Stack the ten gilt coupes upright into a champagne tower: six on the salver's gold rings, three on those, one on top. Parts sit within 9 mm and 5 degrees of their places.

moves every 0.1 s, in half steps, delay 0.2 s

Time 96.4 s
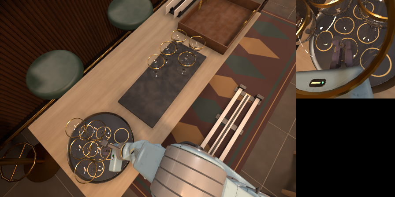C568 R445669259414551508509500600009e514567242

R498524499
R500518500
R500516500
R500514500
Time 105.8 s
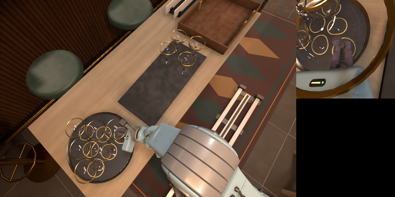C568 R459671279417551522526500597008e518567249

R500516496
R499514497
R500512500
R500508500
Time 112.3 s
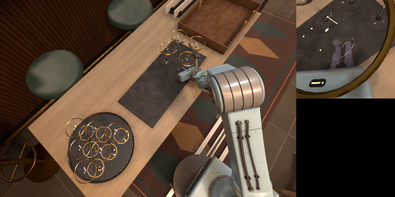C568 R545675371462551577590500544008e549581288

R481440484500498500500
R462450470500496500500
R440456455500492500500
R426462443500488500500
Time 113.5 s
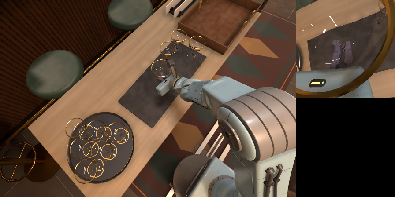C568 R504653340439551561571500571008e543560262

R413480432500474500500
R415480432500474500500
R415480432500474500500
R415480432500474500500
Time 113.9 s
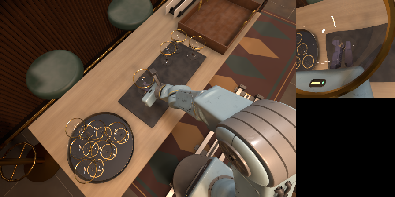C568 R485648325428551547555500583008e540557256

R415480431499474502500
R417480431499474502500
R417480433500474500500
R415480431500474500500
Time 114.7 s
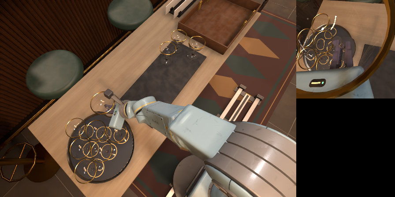C568 R448640295416551517520500598008e534556248

R422494435499492502500
R429504445
R443514454
R462518466
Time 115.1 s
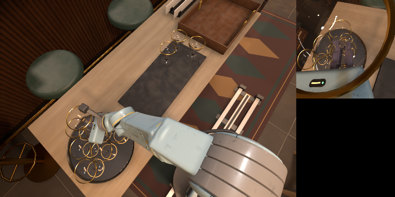C568 R431639282415551512514500599008e526559244

R482512485
R493504495
hold
hold
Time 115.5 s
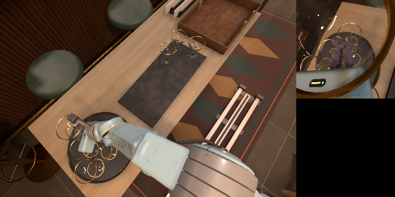C568 R425642277415551512514500599008e521561241

R495508496
R488518491
R487522490
R492518493
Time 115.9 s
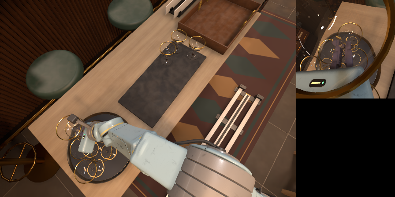C568 R424644276415551512514500599008e519563241

R497516497
R498516499
R500512500
R502508501
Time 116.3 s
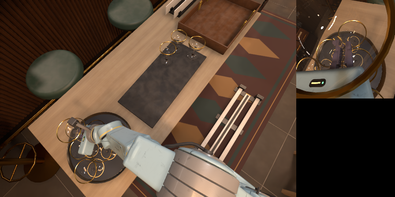C568 R423648275415551512514500599008e516565240

hold
R500502500501500498519
hold
hold
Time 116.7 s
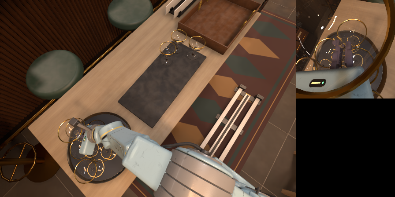C568 R423649275415551512514500599009e516565240

hold
hold
hold
R514496501
R533490502
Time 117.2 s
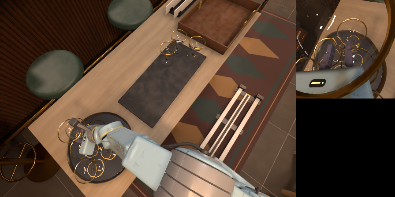C568 R423649275415551512514500599027e516565240

R554480500
R567474498
R574472507
R577476523
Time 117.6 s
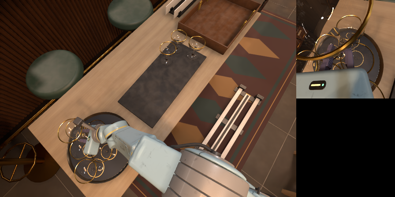C568 R431646275415551512514500599027e523559239

R577486545500504500500
R579490563500510500500
R574494574500516500500
R575496578500520500500
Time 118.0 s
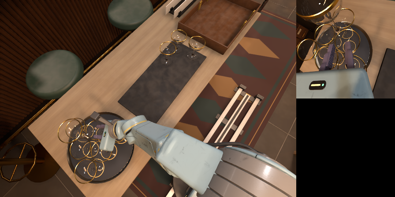C568 R448642282415551514516499599027e534554241

R572498580500524500500
R573498582500526500500
R573500582500526500500
R573500582500526500500
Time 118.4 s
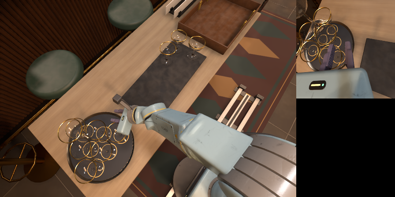C568 R464641299418551527532500595027e539552244

R571500581500526500500
R571500583500526500500e518504524
R571500581500526500500e518504526
R574500580500526500500
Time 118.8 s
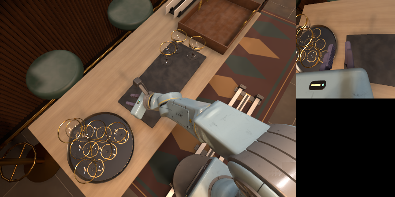C568 R480641316425551542549500587027e543553249

R574500580502526501500
R571500581502526501500
R571500581500526500500
R574500580500526500500
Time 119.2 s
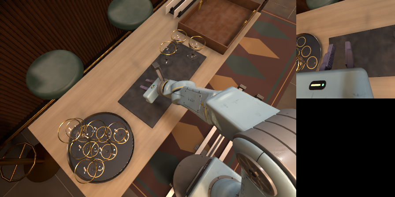C568 R497641334435550556565500576027e546554254

R573500578500524500500
R574504580500524500500
R574510580502520501500
R571514577502516501500
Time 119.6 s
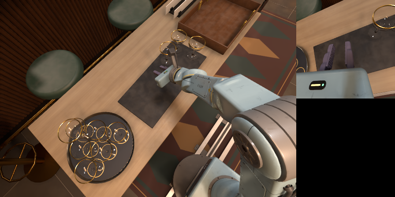C568 R513641351446551567578500562027e547557262

R559522564500510500500
R543526549500506500500
R523520528
hold
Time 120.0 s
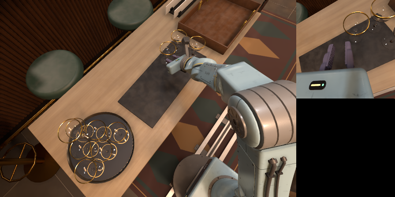C568 R527645367453550573584500554027e550564272

hold
hold
hold
hold
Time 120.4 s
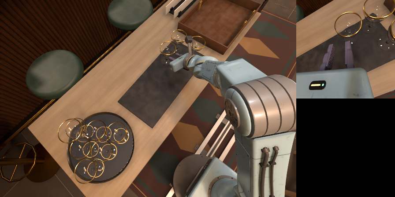C568 R529646369454550573585500553027e550564273

hold
R498498499
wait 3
R503528508
R509558516e494536538
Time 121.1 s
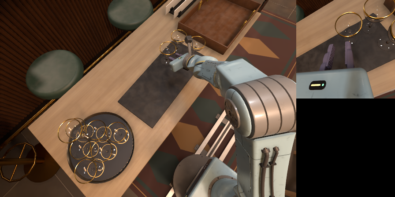C568 R528646369454550573585500553027e550564273

R509582527
R507586531
R494578536
R486562542
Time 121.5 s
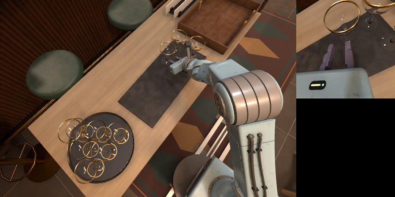C568 R530659373454550573585500553027e548571280

R478546545
R474530544
R473518537
R476512529
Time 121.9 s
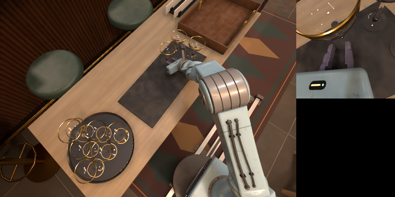C568 R526672384454550573584500553027e544587291

R482508519
R487504512
R491502507
hold
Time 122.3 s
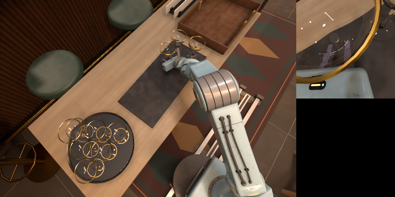C568 R521674388454550573585500553027e542591293

hold
R501498498500500500472
hold
R500500500
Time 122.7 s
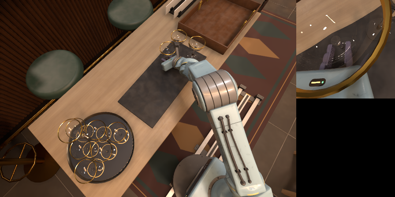C568 R521675389454550573585500553026e542592293

hold
hold
hold
hold
